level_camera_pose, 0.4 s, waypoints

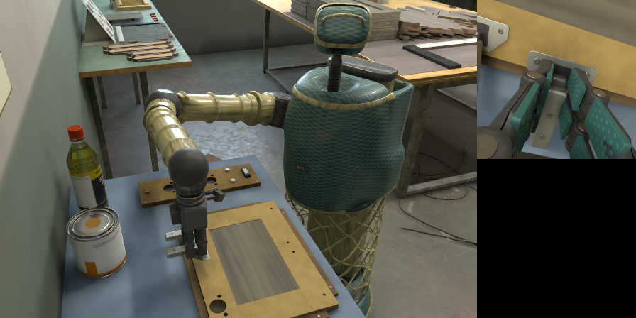R -110 696 721, 0 100 1, 31 1 -95, 18. Base. Camera 778, 0 53 85, 100 0 0
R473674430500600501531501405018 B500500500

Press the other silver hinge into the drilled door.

R481674407499600500530501405000
